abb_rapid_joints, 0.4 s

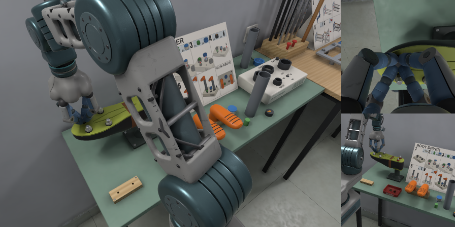R joints 0 -11 29 89 0 63 149, 647 76 188, 0 0 -100, -75 -66 0, 8, tips 0 -14 157, 14 0 156, 0 13 157, -13 0 156. Torso joints 583. Base. Camera 123 151 677, 56 -43 -71, -59 -81 2
MoveAbsJ [0.2,-10.6,28.5,88.7,0.3,62.7,148.9], vmax, fine, tool0;
g_MoveTo 7.6;
Set_thumb [0.0,-13.5,157.5];
Set_index [13.9,0.0,156.4];
Set_middle [0.0,13.0,156.9];
Set_ring [-13.1,0.0,156.4];
Set_torso [582.9];
Set_base [0.0,0.0,0.0];

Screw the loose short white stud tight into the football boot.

MoveAbsJ [-0.2,-10.1,27.4,87.0,0.5,65.4,149.7], vmax, fine, tool0;
g_MoveTo 35.8;
Set_thumb [0.0,-32.3,157.0];
Set_index [32.6,0.0,157.1];
Set_middle [0.0,30.9,156.7];
Set_ring [-32.6,0.0,156.5];
Set_base [-0.1,0.0,0.0];
